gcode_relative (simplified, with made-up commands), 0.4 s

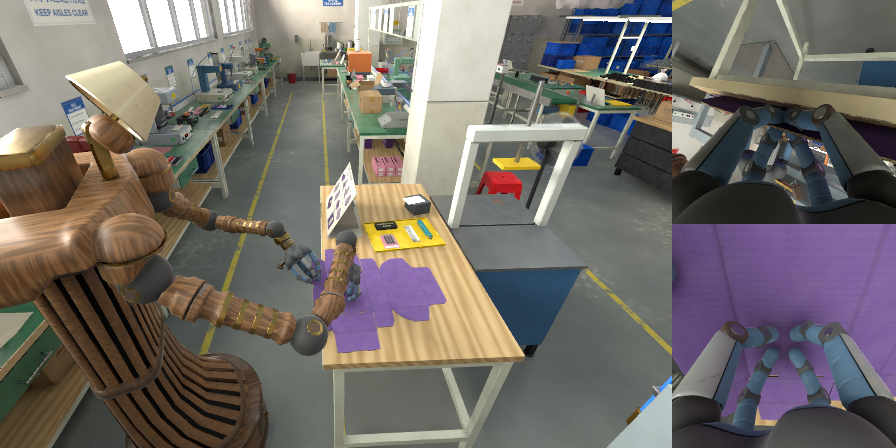R 708 -91 21, 0 0 -100, 49 -87 0, 30, tips 0 -25 179, 25 0 179, 0 25 179, -25 0 179. L 618 35 38, 41 -68 -61, 4 68 -73, 4, tips 0 12 177, 11 1 177, -1 -12 177, -11 -2 178. Base. Camera 299 -991 1019, 32 78 -54, 93 -38 0

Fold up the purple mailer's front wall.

T1 G91 G1 X0.0 Y0.0 Z0.0 A0.0 B0.0 C0.0 S35.6
T1 M100 (middle) 0.2 1.4 0.2
T2 G91 G1 X13.0 Y-3.9 Z13.9 A3.6 B14.7 C1.3 S0.0
T2 M100 (middle) -1.3 0.1 1.2
T2 M100 (ring) -0.5 -1.6 0.4
